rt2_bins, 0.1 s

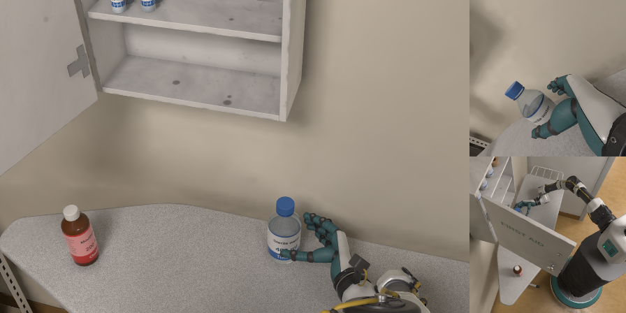R 316 -623 961, 85 50 -16, 51 -86 0, 91, tips 15 -6 124, 21 100 125, 4 101 125, -12 101 122, -28 101 104. Camera -270 -189 1860, 65 -33 -68, -47 -88 -3

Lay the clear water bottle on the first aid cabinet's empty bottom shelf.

0 133 131 126 128 128 128 38 128 131 128 128 126 128 128 126 128 128 126 128 128 126 129
